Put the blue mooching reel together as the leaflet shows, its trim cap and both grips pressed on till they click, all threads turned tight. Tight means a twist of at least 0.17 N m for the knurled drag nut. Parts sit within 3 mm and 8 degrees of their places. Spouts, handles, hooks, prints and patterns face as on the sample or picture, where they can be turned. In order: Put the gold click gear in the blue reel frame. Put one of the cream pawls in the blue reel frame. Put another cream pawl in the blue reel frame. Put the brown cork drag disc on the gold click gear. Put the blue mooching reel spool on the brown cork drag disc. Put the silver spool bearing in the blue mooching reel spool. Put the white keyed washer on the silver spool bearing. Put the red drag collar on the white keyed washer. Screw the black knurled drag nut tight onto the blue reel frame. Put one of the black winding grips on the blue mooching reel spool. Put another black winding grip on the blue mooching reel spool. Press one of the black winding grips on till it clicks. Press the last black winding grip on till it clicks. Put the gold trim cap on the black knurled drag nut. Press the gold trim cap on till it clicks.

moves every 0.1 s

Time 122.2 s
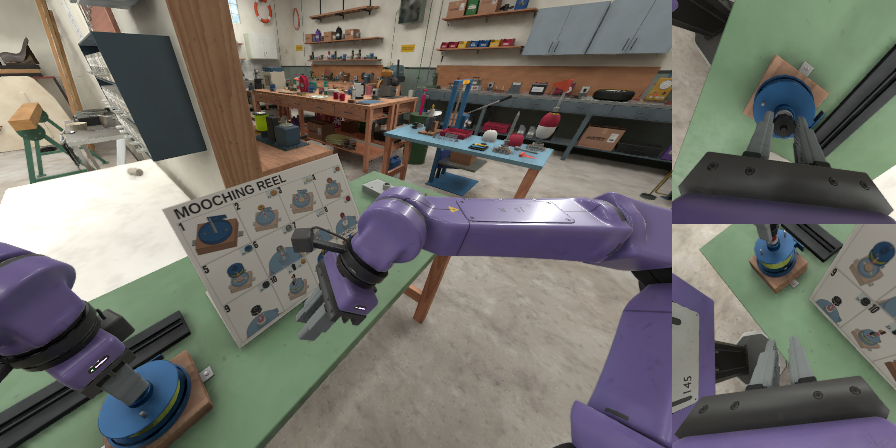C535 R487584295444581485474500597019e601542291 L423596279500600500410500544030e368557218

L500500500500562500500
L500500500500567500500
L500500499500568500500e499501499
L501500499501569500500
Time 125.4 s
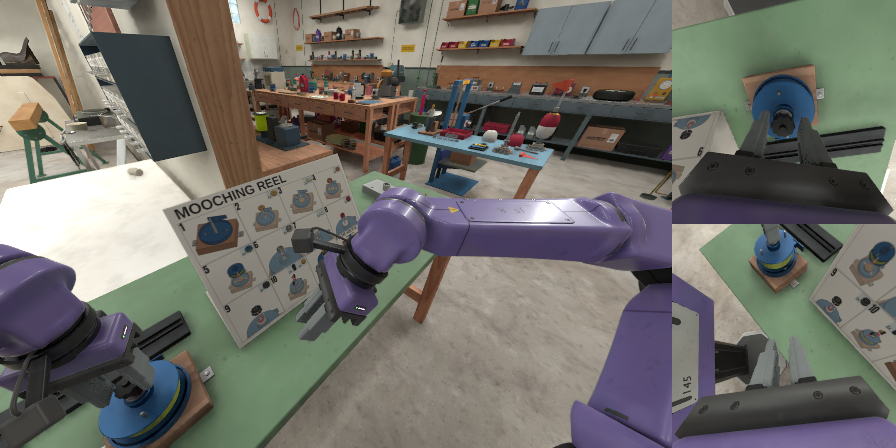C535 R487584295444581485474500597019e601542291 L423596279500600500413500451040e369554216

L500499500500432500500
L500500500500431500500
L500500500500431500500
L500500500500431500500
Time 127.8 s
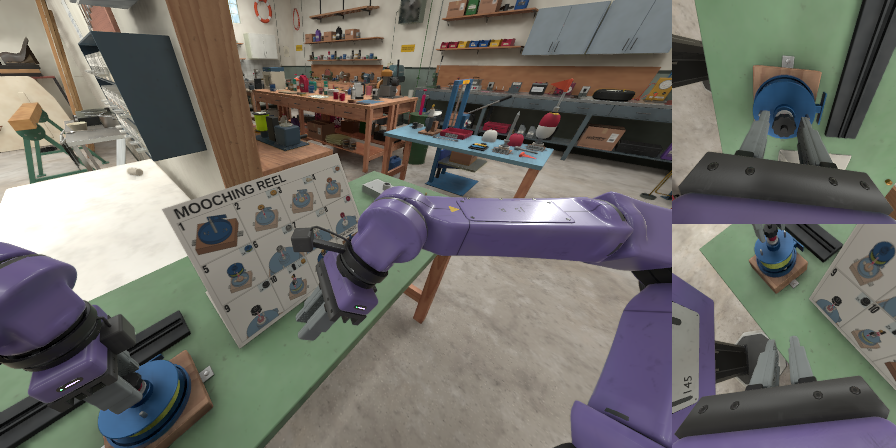C535 R487584295444581485474500597019e601541291 L423596279500600500429500570040e368557218

L500500499500446500500
L500499499500464500500
L500499500500482500500
hold
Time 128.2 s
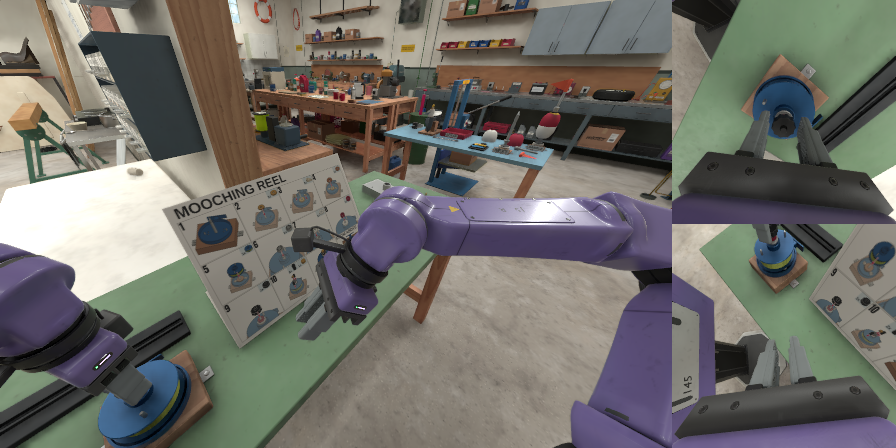C535 R487584295444581485474500597019e601542291 L423596279500600500404500528040e368557218

hold
hold
L500500500500518500481
L500500500500536500500
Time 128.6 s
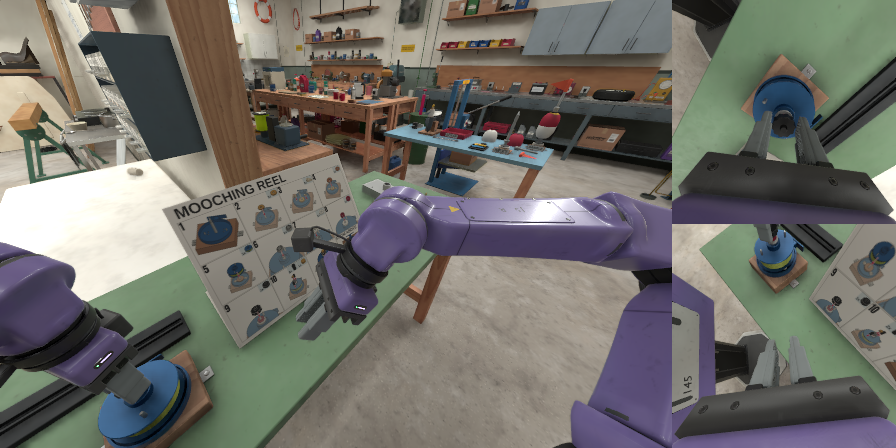C535 R487584295444581485474500597019e601542291 L423596279500600500405500531030e368557218

L500500500500553500500
L500500500500562500500
L500500500500567500500
L501500500500568500500
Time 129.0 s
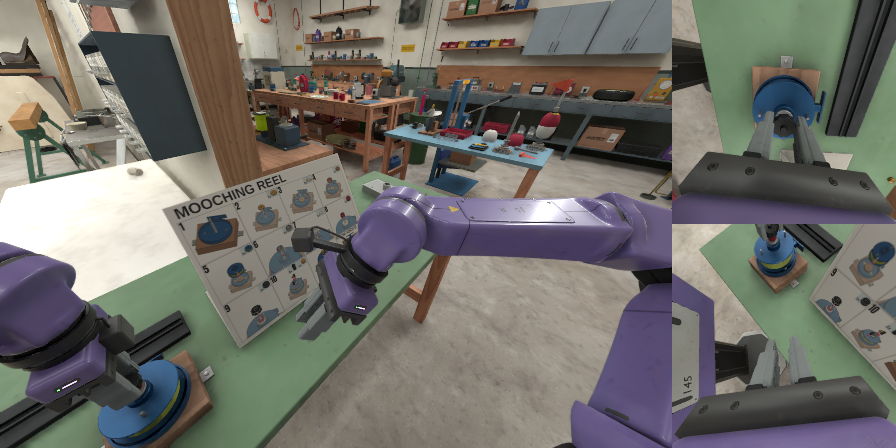C535 R487584295444581485474500597019e601541291 L423596279500600500447500585030e368557217

L501500499500568500500
L501500499500569500500
L501500499500569500500e499502500
L501500498500569500500
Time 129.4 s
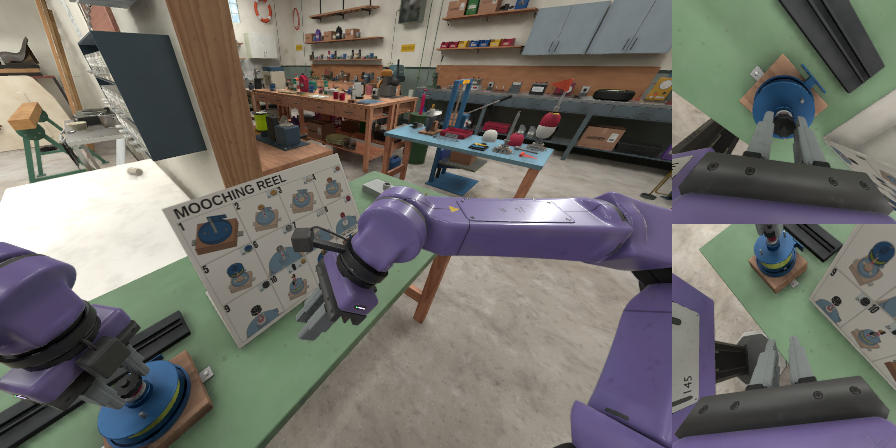C535 R487584295444581485474501597019e601541291 L422596279499600500527500596030e369556217

L501500498500568500500
L501500498500569500500
L501500498500569500500
L501500498500569500500
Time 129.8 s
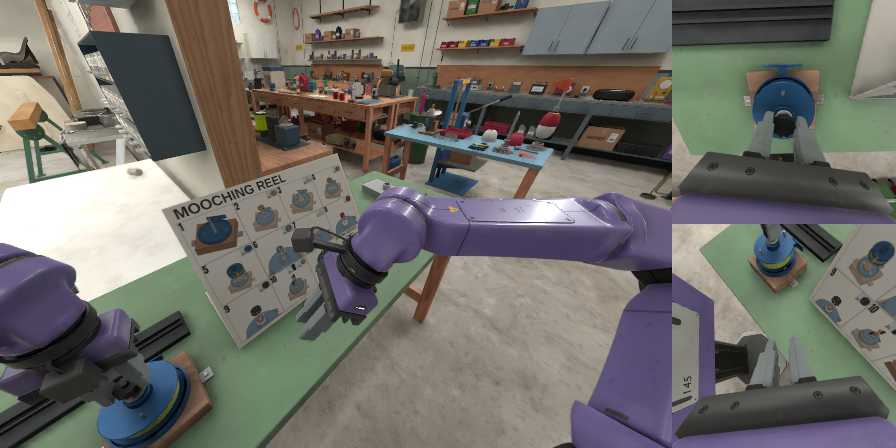C535 R487584295444581485474501597019e601542290 L423596279500600500584500554030e368556217

L500500497500569500500
L500500497500569500500
L500500497500568500500
L499500497500568500500
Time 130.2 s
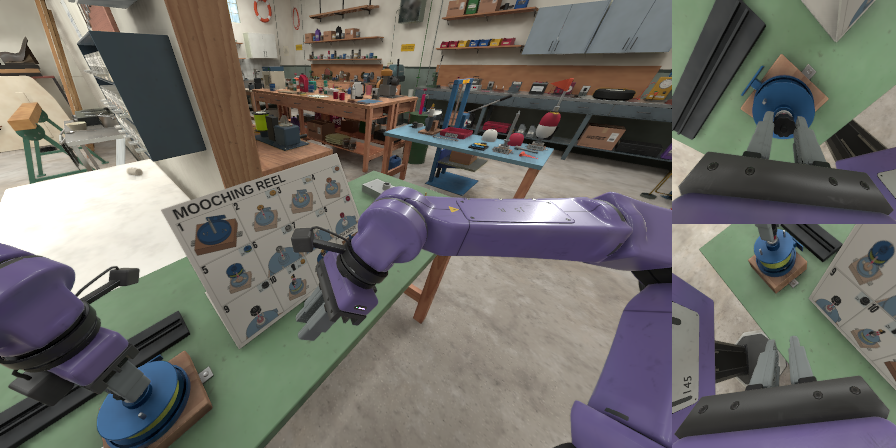C535 R487584295443581485474501597019e600541290 L423596279500600501593500464030e368555216

L499500497500568500500
L499500497500569501500
L499500498500569500500
L498500498500569500500
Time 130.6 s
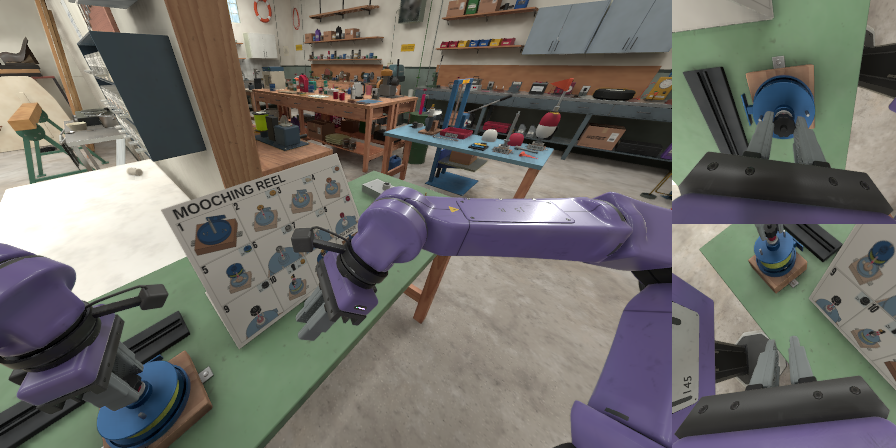C535 R487584295443581485474501597019e600542290 L423596279501600500536500407030e369555216

L498500498500569500500
L498500498501569500500
L498500499501568500500
L498500499501568500500
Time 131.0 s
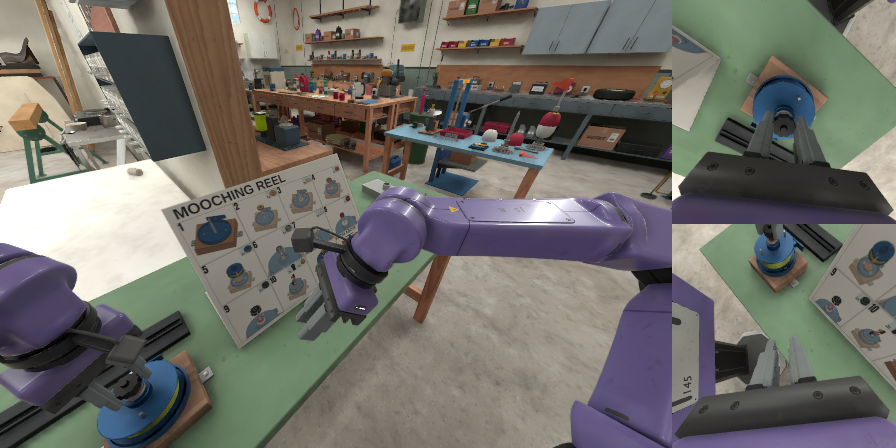C535 R487584295443581485474500597019e600542291 L423596279500600499455500410030e369554216

L498500499501568500500
L498500499501566500500
L499500500501554500500
L499500500500537500500
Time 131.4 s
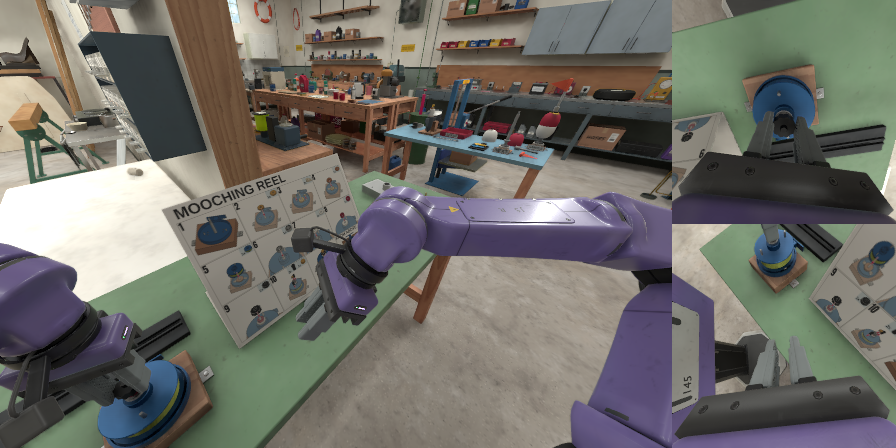C535 R487584295443581485474500597019e600542291 L423596279500600500405500468030e369553215

L499500500500513499500
L499500500500491499510
L499500500500465500500
L499500500500447500500e497506501
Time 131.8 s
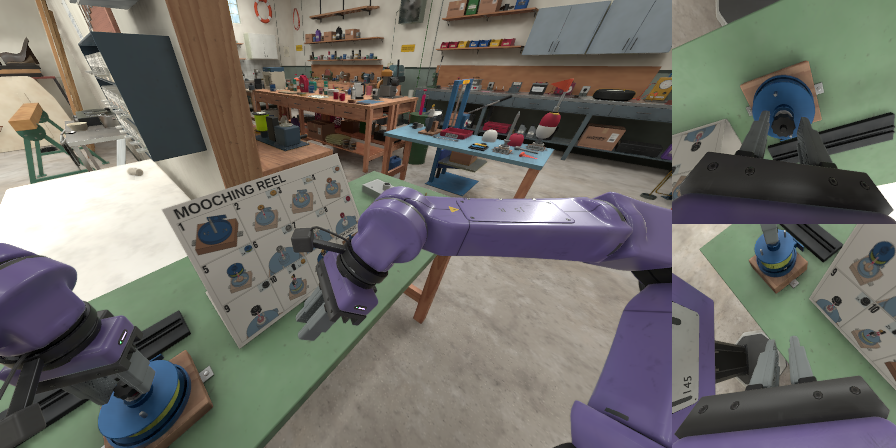C535 R487584295444581485474500597019e601542291 L423596279500600500406500467040e369553215

L500500500500435500500
L501500500500432500500
L501500500500431500500
L500500500501432500500
